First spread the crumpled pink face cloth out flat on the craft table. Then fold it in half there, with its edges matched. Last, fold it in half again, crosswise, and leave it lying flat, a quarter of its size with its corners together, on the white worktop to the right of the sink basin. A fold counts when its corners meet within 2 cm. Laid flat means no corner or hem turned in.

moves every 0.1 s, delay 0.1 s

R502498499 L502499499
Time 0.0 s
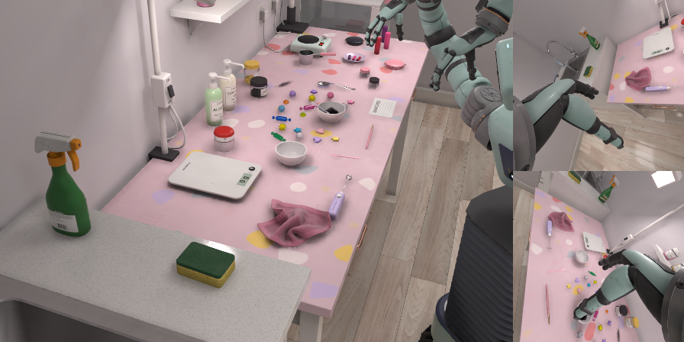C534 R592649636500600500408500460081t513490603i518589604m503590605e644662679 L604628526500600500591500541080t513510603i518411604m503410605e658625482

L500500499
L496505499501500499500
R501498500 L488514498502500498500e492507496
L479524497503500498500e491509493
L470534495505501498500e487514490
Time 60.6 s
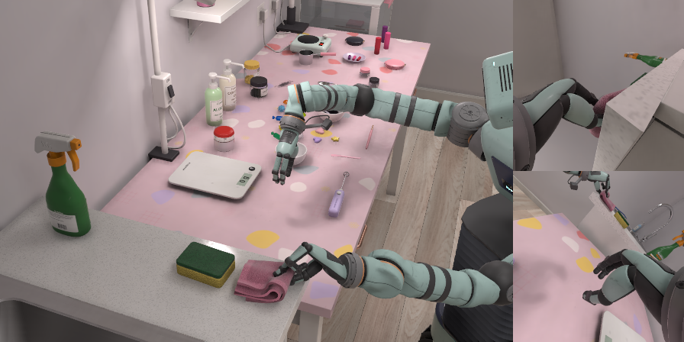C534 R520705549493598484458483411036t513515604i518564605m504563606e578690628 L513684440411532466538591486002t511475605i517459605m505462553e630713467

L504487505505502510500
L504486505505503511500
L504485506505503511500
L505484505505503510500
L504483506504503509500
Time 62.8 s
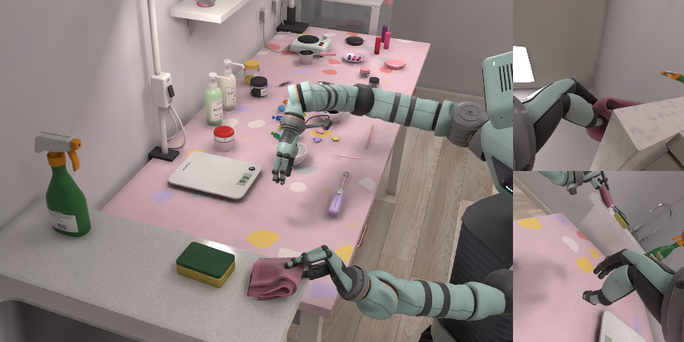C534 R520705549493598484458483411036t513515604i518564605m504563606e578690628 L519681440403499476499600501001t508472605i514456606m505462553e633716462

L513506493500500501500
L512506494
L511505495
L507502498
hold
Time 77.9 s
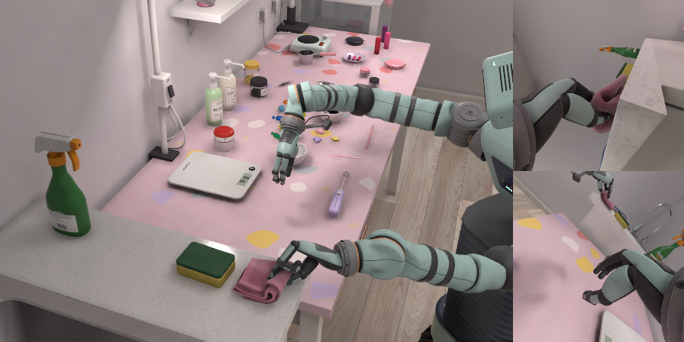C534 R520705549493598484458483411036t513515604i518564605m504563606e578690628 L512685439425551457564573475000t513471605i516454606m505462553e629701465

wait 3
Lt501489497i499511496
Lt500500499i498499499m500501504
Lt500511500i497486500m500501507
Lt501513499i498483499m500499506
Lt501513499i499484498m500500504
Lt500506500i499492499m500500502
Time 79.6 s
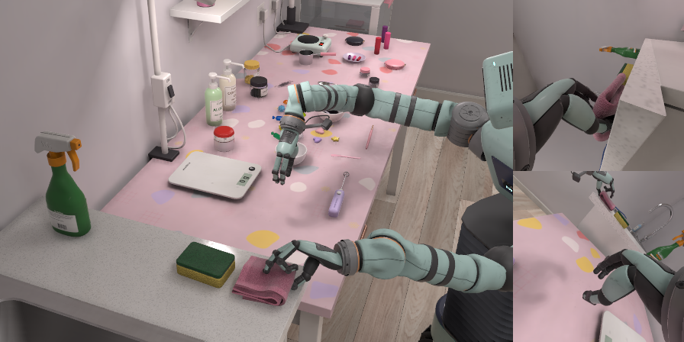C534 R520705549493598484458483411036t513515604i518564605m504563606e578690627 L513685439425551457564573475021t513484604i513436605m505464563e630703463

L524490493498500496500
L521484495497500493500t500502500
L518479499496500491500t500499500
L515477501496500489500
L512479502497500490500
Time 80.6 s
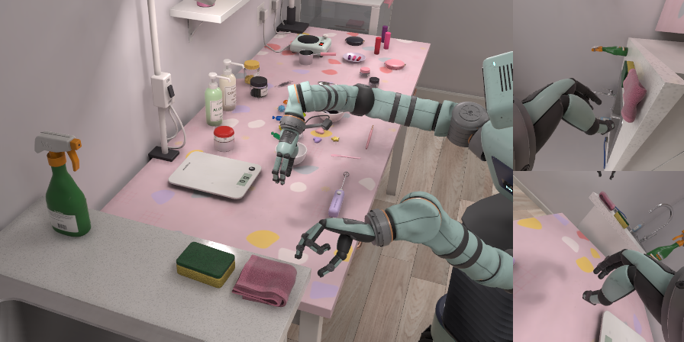C534 R520705549493598484458483411036t513515604i518564605m504563606e578690627 L526673436439563452579554470023t513485604i513436605m505464563e632697458

hold
hold
L501498500
hold
L501499500
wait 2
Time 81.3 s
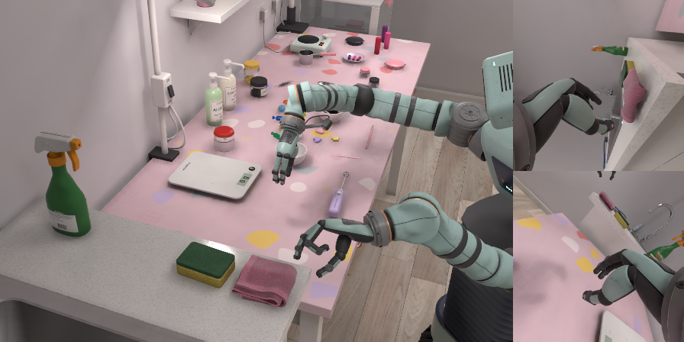C534 R520705549493598484458483411036t513515604i518564605m504563606e578690628 L526673436439563452579554470023t512485604i513436605m505464563e632697459

hold
Lt500501500i500499500
Lt500506501i501493501m499499509
Lt500515501i503487501m499492526
Lt500521500i504479500m498468539
Lt500519498i504482498m499450531
Lm499456515
Lm500478502
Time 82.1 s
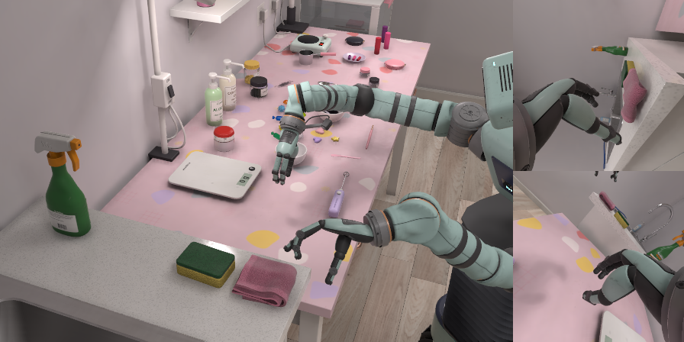C534 R520705549493598484458483411036t513515604i518564605m504563606e578690628 L526673436439563452579554470075t512507604i517413605m504426606e632697459

Lm500491499
hold
hold
L498504500500499499500
L490514500499497496500
L485520500498496494500
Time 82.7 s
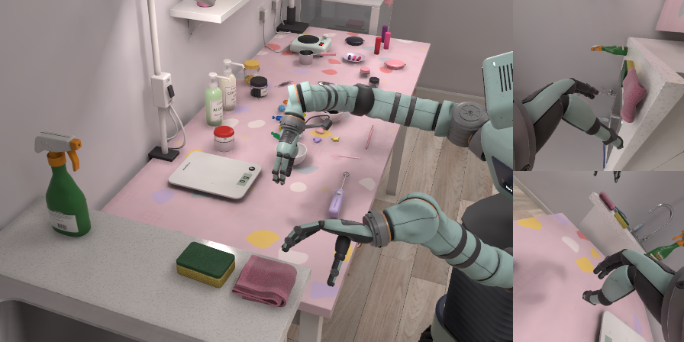C534 R520705549493598484458483411036t513515604i518564605m504563606e578690628 L524675436440564451580552471080t512510603i518411604m503410605e630695461

L484522500498495494500
L488522501498496495500
L494521501498497496500
L499520500
L503517501
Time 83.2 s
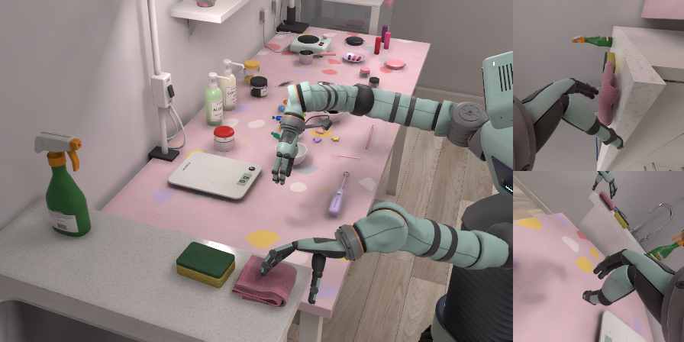C534 R520705549493598484458483411036t513515604i518564605m504563606e578690628 L517687436450567445586544475080t512510603i518411604m503410605e627688468

L504514500
L504510500
L504507500
Li502504502
Li503506502
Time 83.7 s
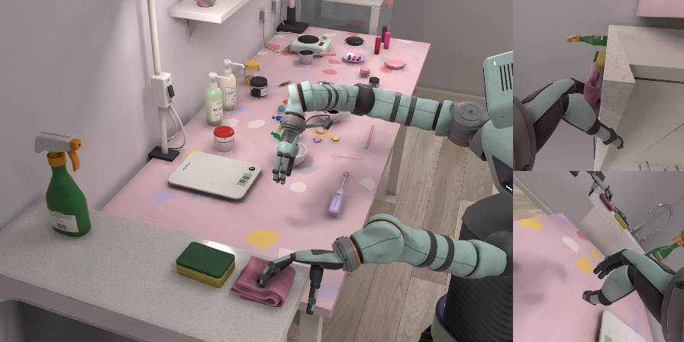C534 R520705549493598484458482411036t513515604i518564605m504563606e578690627 L517693436450567445586544475080t512510603i515407602m503410605e628694467

Li504507503
Li504507503
Li505507503
Li505508503
L504503499
L505503498i505509503
Li505510504
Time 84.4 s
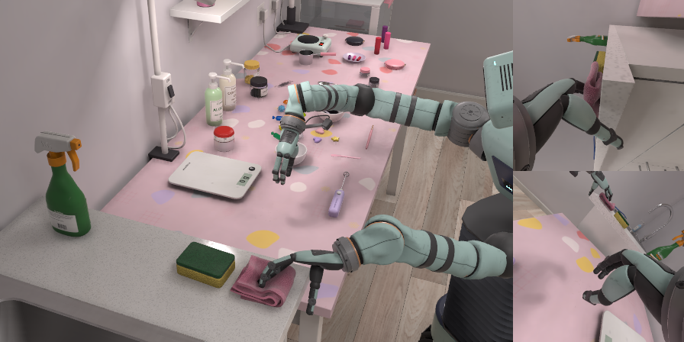C534 R520705549493598484458483411036t513515604i518564605m504563606e578691627 L517693436449566445586545475080t512511603i516407603m503410605e628695466

L505503498i505512504
hold
L505503498i504514505
L505503498i504514505
L505503498i504515505
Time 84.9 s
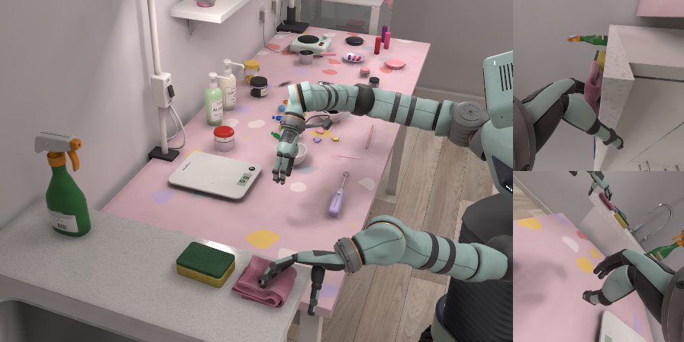C534 R520705549493598484458482411036t513515604i518564605m504563606e578690627 L517693435449566445586545475080t512510603i518407603m503410605e628696465

L505504497i504515504
Li504514504
L504505497i503514504
L505505497
L505504497i503516504
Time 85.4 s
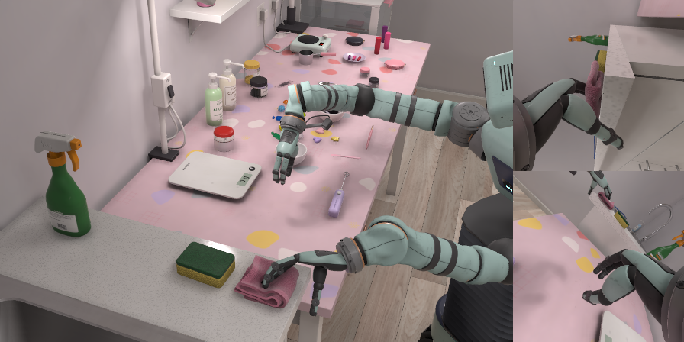C534 R520705549493598484458482411036t513515604i518564605m504563606e578690627 L518693435449566445586545475080t512511603i518409603m503410605e629697464

L504504496
L504505496i503516504
L504505497
Li502516504
hold
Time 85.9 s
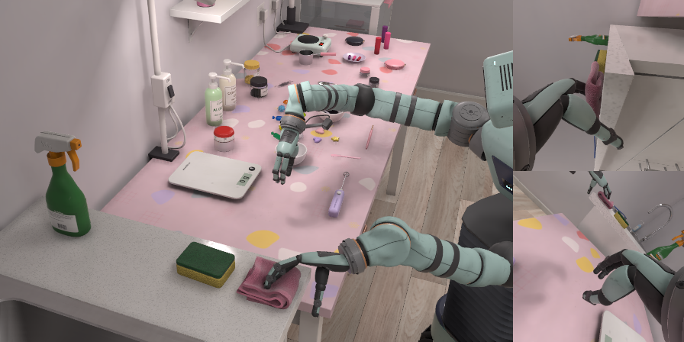C534 R520705549493598484458482411036t513515604i518564605m504563606e578690627 L519692434449566445586545475080t512511603i518410604m503410605e629698464

hold
L503505497500500500500t500496501i500510503m500505500
L505505497501500503500t500490501i500506502m500511500
L505505497502499504500t500487501i500505502m500513500
L505504497501499504500t500487500i501505502m500513500
L505502498501500504500t500498500i501505502m500502500
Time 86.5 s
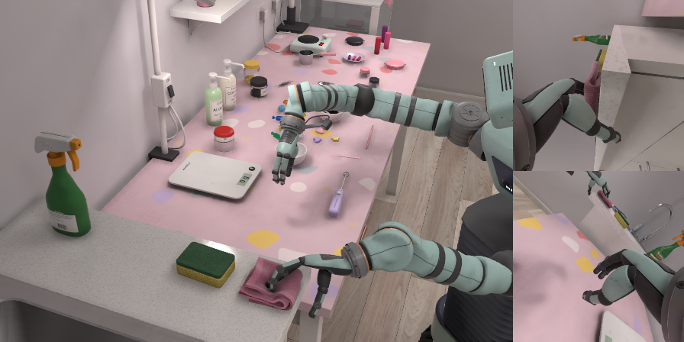C534 R520705549493598484458483411036t513515604i518564605m504563606e578690627 L520693434445564446582551476072t512499605i517409603m503420605e631704461

L505502498502500505500t501489500i501514504m500505500
L505502497502500505500t500496500i502501501m500501500
L505501497502500505500t501487499i501508502m500505500
L505502498502500505500t500501500i501500500m500503500
L505501498501500505500m500505500
